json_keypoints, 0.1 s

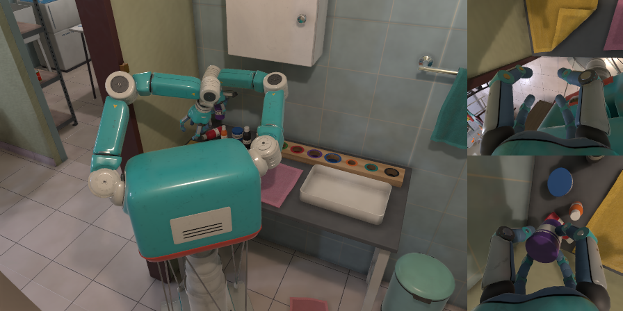R 585 -229 169, 31 -16 -94, -26 93 -25, 42, tips 0 -29 122, 29 0 123, 0 27 122, -27 0 122. L 269 -56 275, 34 30 -89, 1 -95 -31, 56, tips 0 34 123, 35 0 123, 0 -35 123, -35 0 123. Base. Camera -925 95 1020, 78 -20 -59, -27 -96 -3
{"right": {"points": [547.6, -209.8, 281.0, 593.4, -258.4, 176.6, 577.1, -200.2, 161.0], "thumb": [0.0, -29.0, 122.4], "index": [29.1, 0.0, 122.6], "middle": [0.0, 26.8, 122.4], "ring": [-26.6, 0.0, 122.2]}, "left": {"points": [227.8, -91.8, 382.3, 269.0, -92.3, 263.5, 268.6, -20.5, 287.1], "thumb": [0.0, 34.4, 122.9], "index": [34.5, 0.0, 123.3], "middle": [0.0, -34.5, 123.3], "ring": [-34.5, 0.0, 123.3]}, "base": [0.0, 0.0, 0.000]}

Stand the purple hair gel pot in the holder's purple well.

{"right": {"points": [506.5, -236.2, 292.9, 545.9, -281.0, 186.1, 536.9, -236.0, 174.4], "thumb": [0.0, -11.2, 114.9], "index": [3.1, 0.0, 110.3], "middle": [0.0, 1.8, 110.2], "ring": [-2.7, 0.0, 111.3]}, "left": {"points": [227.4, -92.0, 382.2, 268.8, -92.4, 263.4, 268.4, -20.5, 287.0], "index": [34.3, 0.0, 123.3], "middle": [0.0, -34.2, 123.3], "ring": [-34.3, 0.0, 123.3]}, "base": [0.0, 0.0, 0.001]}
